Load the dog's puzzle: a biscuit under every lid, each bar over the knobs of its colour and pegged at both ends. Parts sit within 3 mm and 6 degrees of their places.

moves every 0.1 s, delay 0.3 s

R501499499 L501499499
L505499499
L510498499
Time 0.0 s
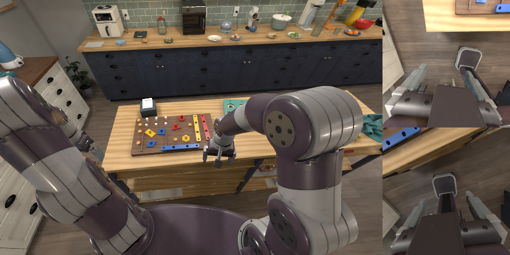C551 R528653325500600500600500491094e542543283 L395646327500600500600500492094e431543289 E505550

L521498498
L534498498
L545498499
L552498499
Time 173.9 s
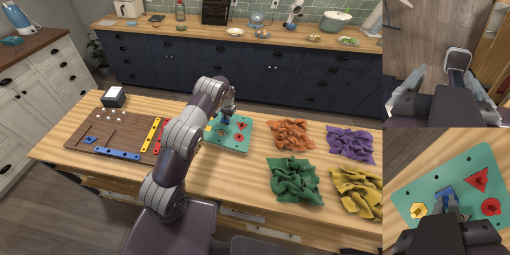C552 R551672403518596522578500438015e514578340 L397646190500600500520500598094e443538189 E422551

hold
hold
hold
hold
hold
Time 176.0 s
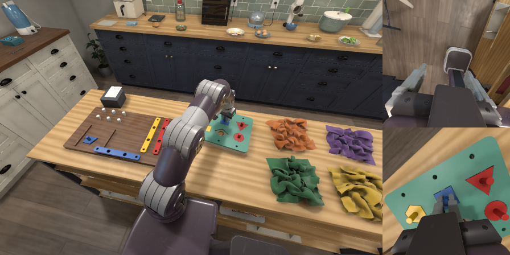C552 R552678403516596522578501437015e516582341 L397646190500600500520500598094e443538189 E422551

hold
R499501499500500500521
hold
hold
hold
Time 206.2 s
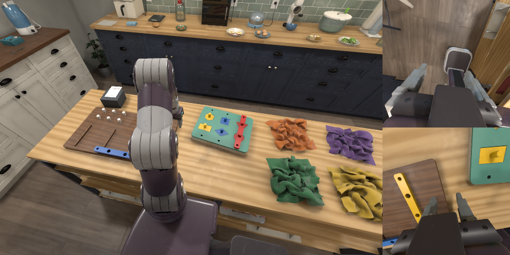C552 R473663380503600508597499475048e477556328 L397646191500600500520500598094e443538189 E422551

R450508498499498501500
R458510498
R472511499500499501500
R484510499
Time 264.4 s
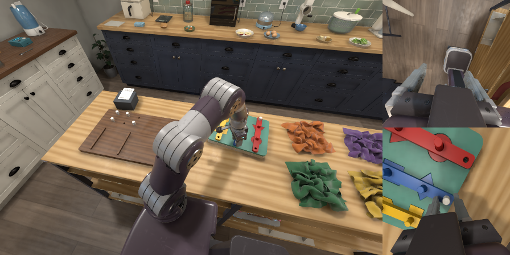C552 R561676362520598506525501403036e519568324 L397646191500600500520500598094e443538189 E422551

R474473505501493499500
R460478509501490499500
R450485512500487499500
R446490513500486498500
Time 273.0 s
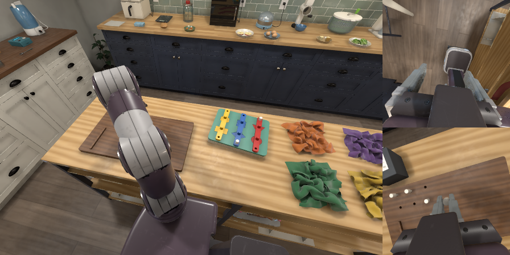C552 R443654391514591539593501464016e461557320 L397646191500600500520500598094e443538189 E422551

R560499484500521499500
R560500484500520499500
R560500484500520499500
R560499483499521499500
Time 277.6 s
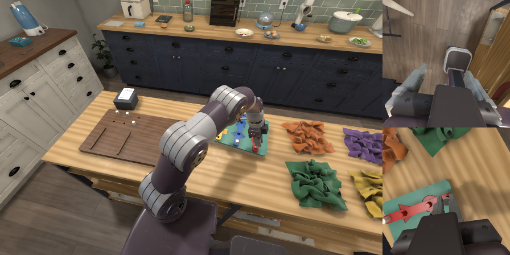C552 R585667353535591479449500414016e525575324 L397646191500600500520500598094e443538189 E422551

R499505499
R499505499
R499505500
R499504500
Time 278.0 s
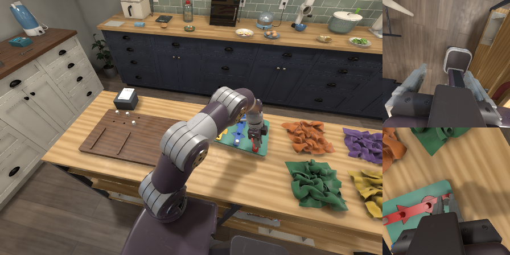C552 R585669353535591479449500414016e525577325 L397646191500600500520500598094e443538189 E422551

R499504499500500500500
R499505499
R499506500
R499505500
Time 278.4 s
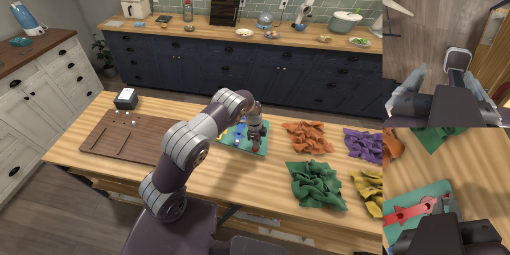C552 R585671353535591479449500414016e526578325 L397646191500600500520500598094e443538189 E422551

R499504499
R499504499
R499504499
R499503499
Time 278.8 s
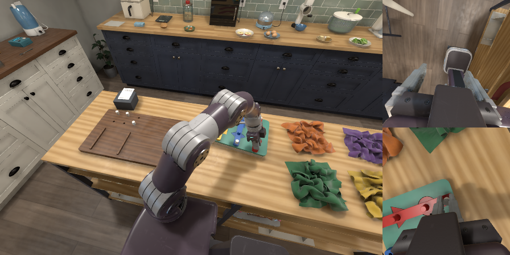C552 R585674353535591479448500414016e526580326 L396646191500600500520500598094e443538189 E422551

R499501499
hold
hold
R499499500
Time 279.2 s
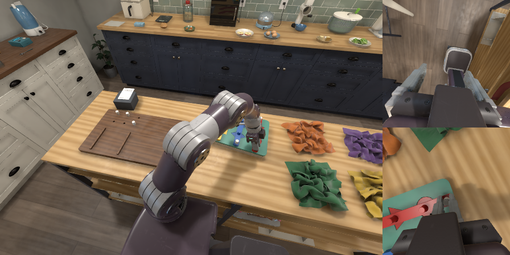C552 R585676353535591479449500414016e527581326 L397646191500600500520500598094e443538189 E422551

hold
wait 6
R499499499500500500520
hold
hold
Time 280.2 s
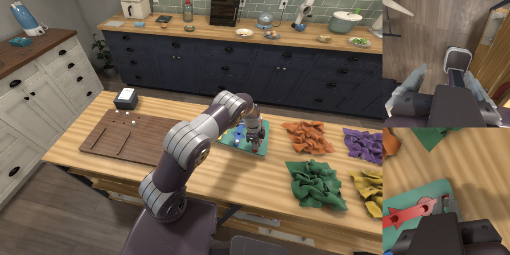C552 R585676353535591479449500414016e527581326 L397646191500600500520500598094e443538189 E422551

hold
R499497499
R499493499
R497487500500499500500
R487478503501495501500
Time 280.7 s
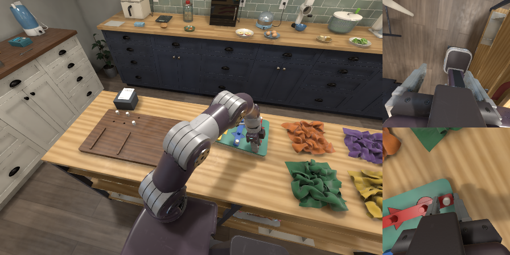C552 R585676353535591479449500414036e527581326 L397646191500600500520500598094e443538189 E422551

R475473507501490501500
R463476510501485502500
R456485512500482502500
R453491513500481503500
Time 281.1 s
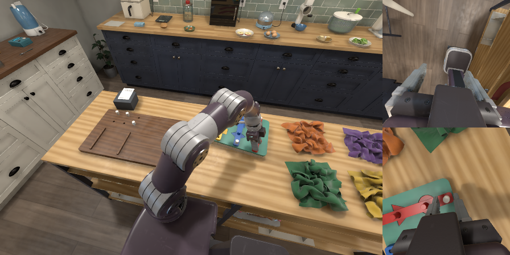C552 R582669354536592481453500412036e522573324 L396646191500600500520500598094e443538189 E422551

R452494513500480503500
R451496513500480503500
R451497513500480503500
R452498513500480503500
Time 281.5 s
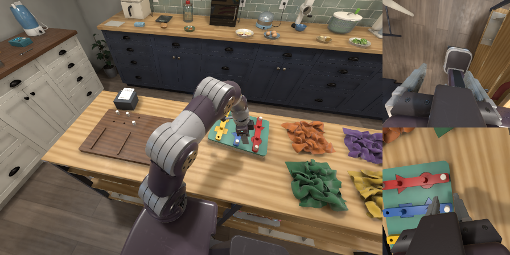C552 R565663359537593491477500403036e511564322 L397646191500600500520500598094e443538189 E422551

R451500513500480504500
R451500513500480504500
R451500513500480503500
R450500513500480503500
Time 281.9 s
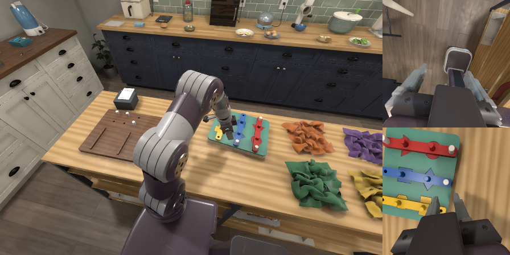C552 R545662364535594501505499400036e501560320 L397646191500600500520500598094e443538189 E422551

R451500512499480503500
R451500512499480503500
R451500513499480503500
R451501513499480503500
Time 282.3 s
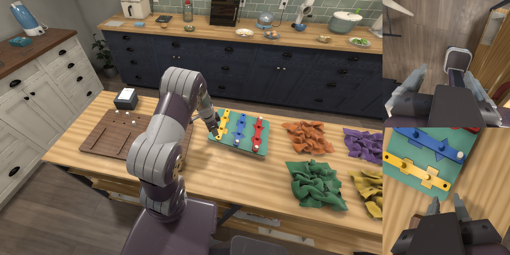C552 R525662370530595510533500406036e493557319 L397646191500600500520500598094e443538189 E422551

R451500512499480503500
R451500512499480503500
R451500512498480503500
R450500512498479502500
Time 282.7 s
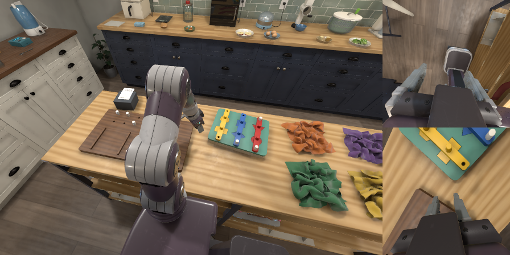C552 R505663375524596516558499419036e485556320 L397646191500600500520500598094e443538189 E422551

R451500511499480502500
R452500511499480502500
R451500512498480503500
R451500511497480502500
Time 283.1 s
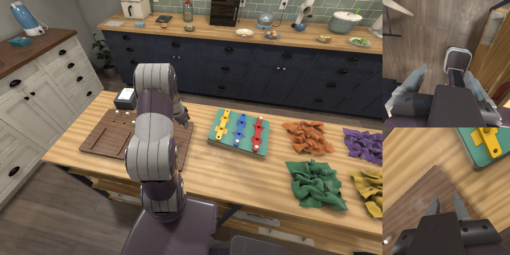C552 R485663380517597520579499439036e478556323 L397646191500600500520500598094e443538189 E422551

R450500511498480502500
R451500511498480502500
R452500511498480502500
R452500511498479501500
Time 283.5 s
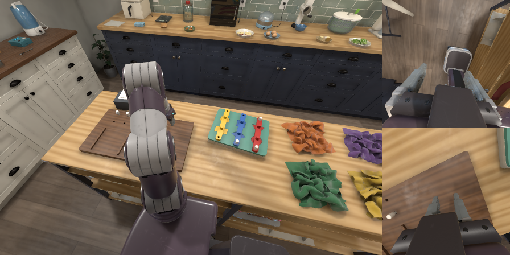C552 R465663385509598520593499463036e470558326 L397646191500600500520500598094e443538189 E422551

R452500511498480501500
R451501510498480501500
R452503510498480501500
R452504510498480500500
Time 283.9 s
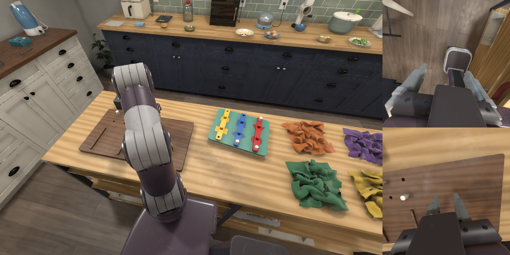C552 R446663390502598518600499491036e462562331 L397646191500600500520500598094e443538189 E422551

R454505510498481500500
R459508509499482501500
R467510507499485501500
R479510504500491501500
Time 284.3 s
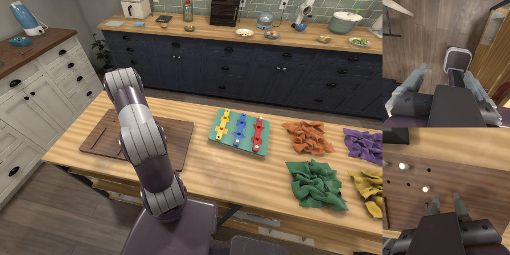C552 R426664394498599515598499519036e453570336 L397646191500600500520500598094e444538189 E422551

R489509501500495500500
R496505500
hold
hold
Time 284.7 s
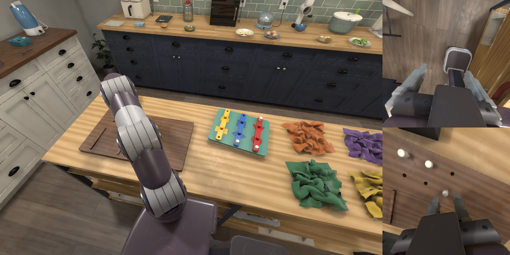C552 R414669397495599513593500536036e448577338 L397646190500600500520500598094e444538189 E422551

hold
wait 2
R503498499
hold
hold
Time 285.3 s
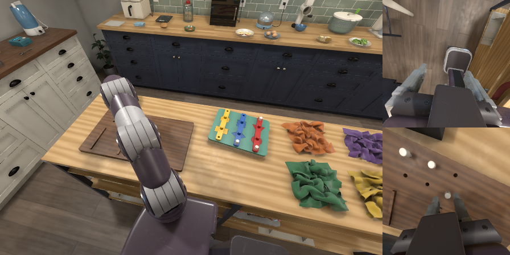C552 R413670397495599513593500537036e447578339 L397646191500600500520500598094e444538189 E422551

hold
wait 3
R501504498
R501510498
R501517498
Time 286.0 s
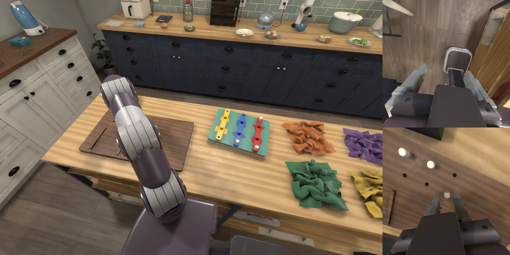C552 R414670397495599513593500537036e448578339 L397646191500600500520500598094e444538189 E422551

R501519499
R501516499
R501510499
hold
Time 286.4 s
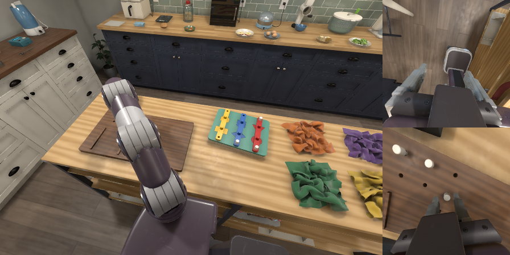C552 R414676397495599513593500537036e447581340 L397646191500600500520500598094e444538189 E422551

hold
R501498499
R501499499500500501500
hold
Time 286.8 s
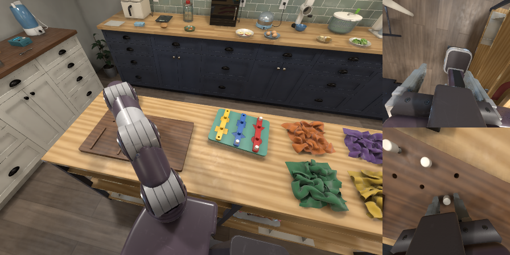C552 R414679397495599513593500537036e446583341 L397646190500600500520500598094e444538189 E422551

hold
R501498499500500500473
hold
hold
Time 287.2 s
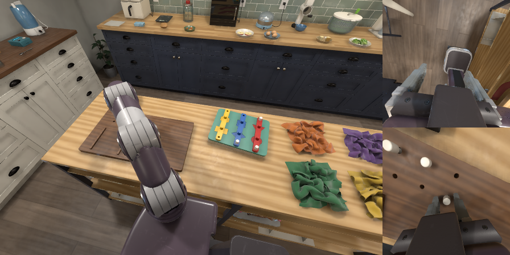C552 R414679397494599513593501537036e447583341 L397646191500600500520500598094e444538189 E422551

hold
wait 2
R501493499
R501486499
R502475498
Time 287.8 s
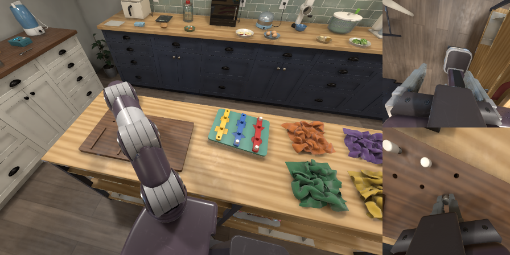C552 R414679397494599513593501537016e447583341 L397646191500600500520500598094e444538189 E422551

R505466498
R516460496500502500500
R529460493500504500500
R541467490500505500500
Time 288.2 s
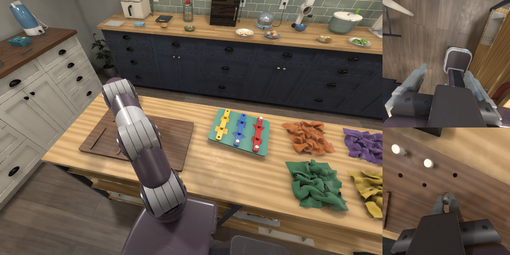C552 R415670397494599513593501537016e448577339 L397646190500600500520500598094e444538189 E422551

R548476489500506499500
R553484489500506499500
R554489488499506499500
R555493487499507499500
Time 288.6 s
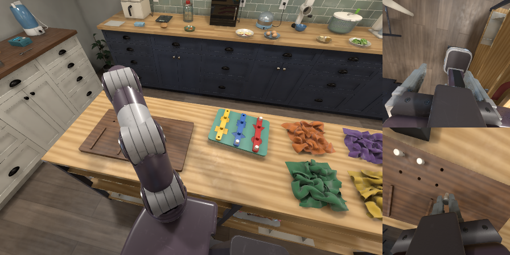C552 R429657394495599514595501531016e458564333 L397646191500600500520500598094e444538189 E422551

R555496487499507499500
R556498488500507499500
R555499488500507499500
R555499487500507499500
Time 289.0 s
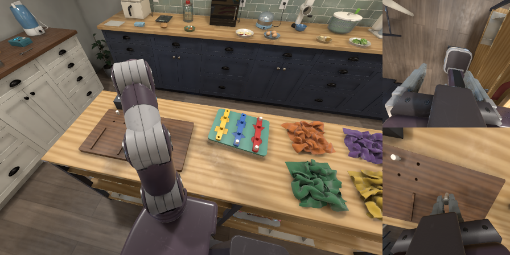C552 R452654389496599514598501522016e469557327 L397646191500600500520500598094e443538189 E422551

R555499487500506499500
R555499488500506499500
R555500488499507499500
R555500488499507499500
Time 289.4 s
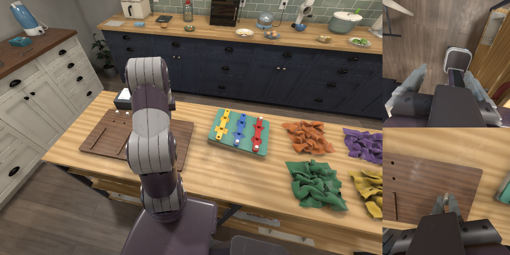C552 R474654385497599515599501513016e479553323 L397646191500600500520500598094e443538189 E422551

R555500487500507499500
R555500487500507499500
R556501487500507499500
R556503488500507499500
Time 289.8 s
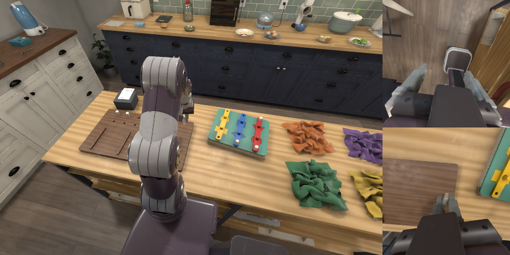C552 R496654380499599514600501503016e488552320 L397646191500600500520500598094e443538189 E422551

R555505488500506499500
R553508488500506499500
R551512488500506499500
R543516491500506498500
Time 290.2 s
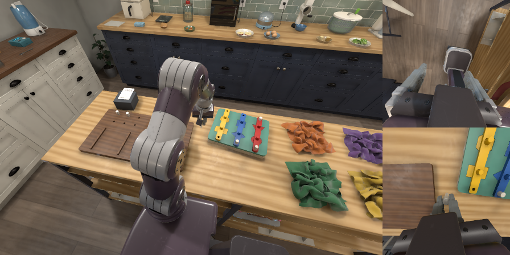C552 R519655376500599514600501494016e498553319 L397646191500600500520500598094e443538189 E422551

R532519493500504498500
R518517495500502499500
R508513497
R502506499
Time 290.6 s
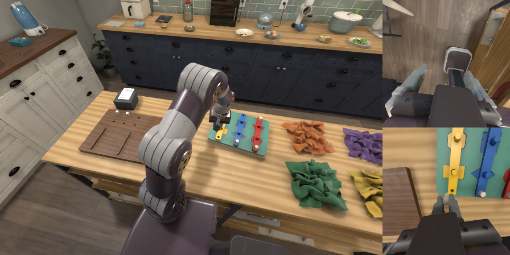C552 R536662372502599514599500487016e507558321 L397646191500600500520500598094e443538189 E422551

R500502499
hold
hold
hold
